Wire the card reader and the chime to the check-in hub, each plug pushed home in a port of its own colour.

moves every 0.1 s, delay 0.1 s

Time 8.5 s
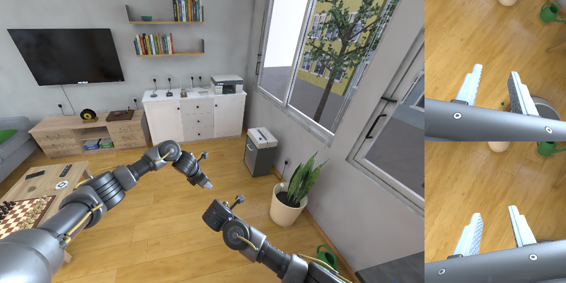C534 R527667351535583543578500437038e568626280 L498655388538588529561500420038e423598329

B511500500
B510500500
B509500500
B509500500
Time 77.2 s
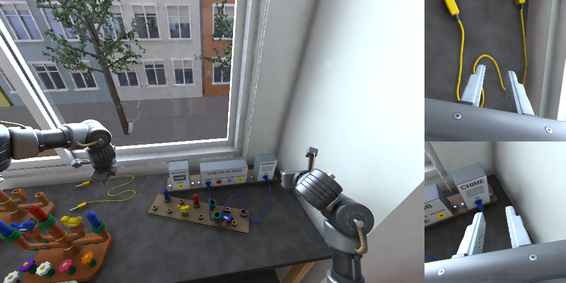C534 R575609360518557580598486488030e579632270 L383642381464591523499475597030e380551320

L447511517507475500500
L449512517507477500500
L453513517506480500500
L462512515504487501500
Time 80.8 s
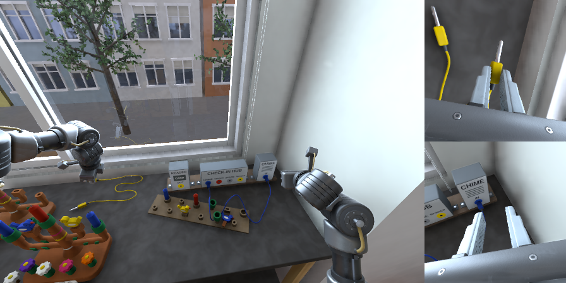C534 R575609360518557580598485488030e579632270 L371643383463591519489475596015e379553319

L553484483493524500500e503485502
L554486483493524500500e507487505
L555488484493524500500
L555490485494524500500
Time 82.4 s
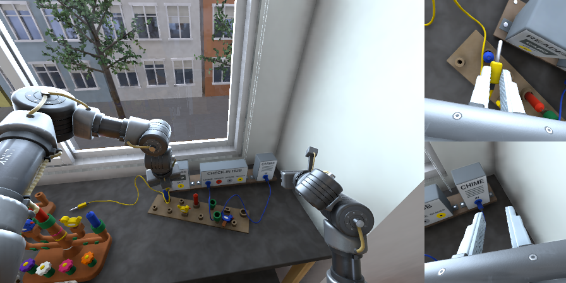C534 R575609360518557580598486488030e579632270 L460636366491595530595499531015e414540337

L518536508500512500500
L505530506501506500500
L499520504501502500500
L498509502
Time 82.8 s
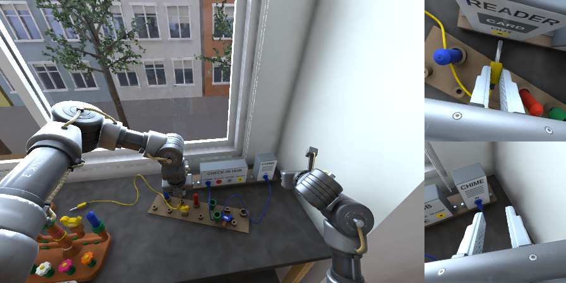C534 R575609360518557580598486488030e579632270 L470649369496595531599500512015e422551340

L499503500
hold
hold
hold
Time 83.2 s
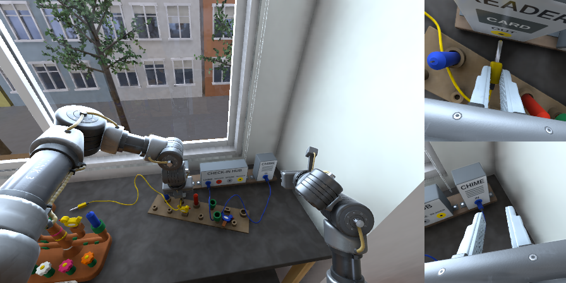C534 R575609360518557580598486488030e579632270 L469652369496595531599500512015e421552340

L499500503
L499500506
L499500507
L499500507
L499499507
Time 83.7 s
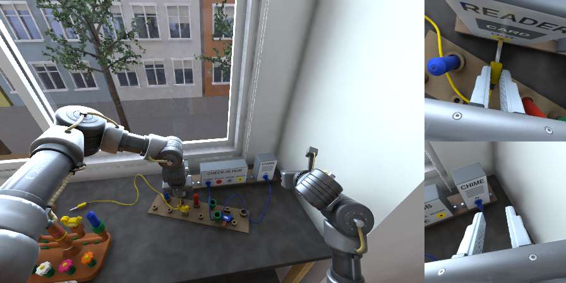C534 R575609360518557580598486488030e579632270 L469652371496595531599500512015e421553340

L499499508
L499500511
L499500512501500500500
L499500513502500500500
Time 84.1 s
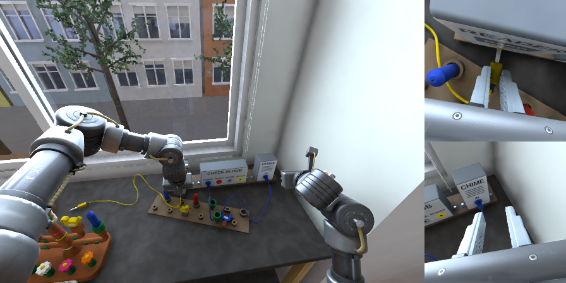C534 R575609360518557580598486488030e579632270 L468652375496595531599500512015e422553340

L498500514503500500500
L498500516
L498500516
L499500512
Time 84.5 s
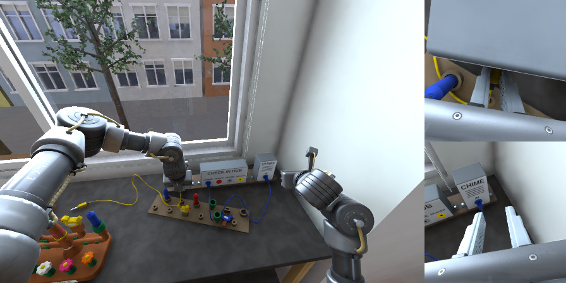C534 R575609360518557580598486488030e579632271 L468652379496595532599500512015e422553341

L499500512503499500500
R500502503500500500500
hold
hold
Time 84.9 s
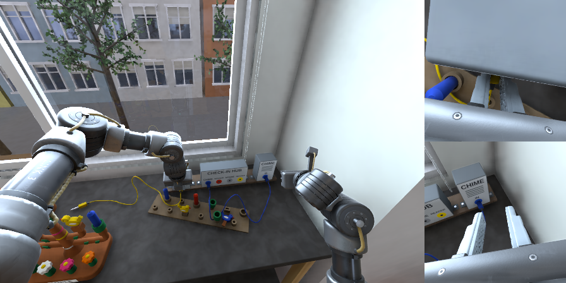C534 R575608361518557580598486488030e579633271 L468652380496595531599501512014e422554341

hold
hold
L499501509
L499501506502500500500
L499501502500500500500
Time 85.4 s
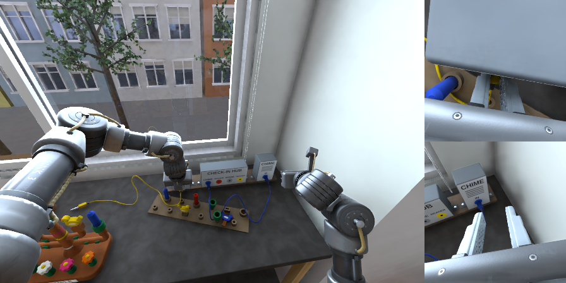C534 R575608360518557580598486488030e579633271 L468652380496595532599501512014e422554341

L500501499499500500500
hold
hold
L500501499
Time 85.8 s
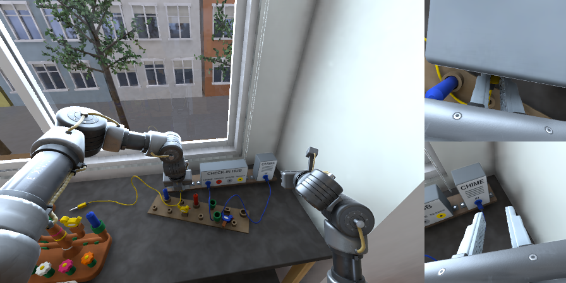C534 R575609360518557580598486488030e579632270 L468652379496595531599501512014e422553340

hold
hold
L500501500500500500516
L500501501
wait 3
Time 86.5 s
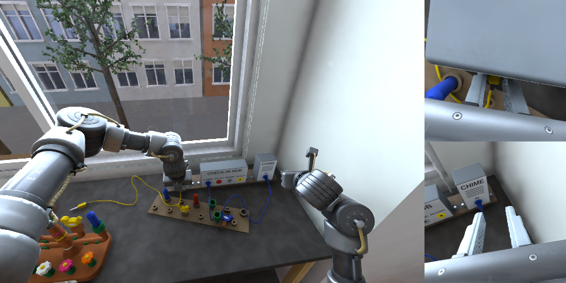C534 R575609360518557580598486488030e579632270 L467652379496595532599501512030e422553340

hold
hold
hold
hold
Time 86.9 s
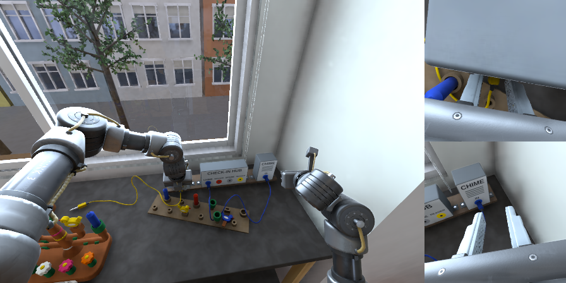C534 R575609360518557580598486488030e579632270 L468652379496595531599501512030e422553340

L500490497
L498479492
L492465485
L483460479
L470462477
